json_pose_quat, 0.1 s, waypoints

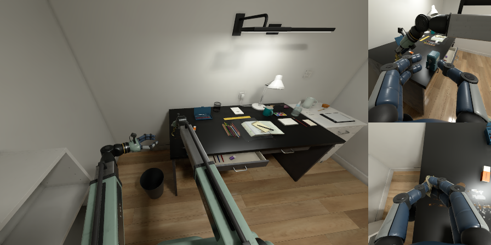R 897 -35 870, 69 14 -71, 10 -99 -10, 0, tips 0 -7 146, 12 6 148, -12 5 147. L 608 111 997, 44 -88 -17, -89 -45 0, 30, tips 0 24 146, 12 -23 146, -12 -23 146. Camera 47 -9 1535, 80 -9 -60, -11 -99 0
{"right": {"position": [0.897, -0.035, 0.870], "rotation": [0.065, -0.924, -0.027, -0.375], "gripper": 0.000, "thumb": [0.000, -0.007, 0.146], "index": [0.012, 0.006, 0.148], "middle": [-0.012, 0.005, 0.147]}, "left": {"position": [0.608, 0.111, 0.997], "rotation": [0.336, 0.651, -0.403, 0.548], "gripper": 0.030, "thumb": [0.000, 0.024, 0.146], "index": [0.012, -0.023, 0.146], "middle": [-0.012, -0.023, 0.146]}}

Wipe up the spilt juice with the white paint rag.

{"right": {"position": [0.906, -0.103, 0.826], "rotation": [0.057, -0.925, -0.033, -0.375], "thumb": [0.000, 0.005, 0.141], "index": [0.012, -0.005, 0.143], "middle": [-0.012, -0.003, 0.143]}, "left": {"thumb": [0.000, 0.025, 0.145]}}
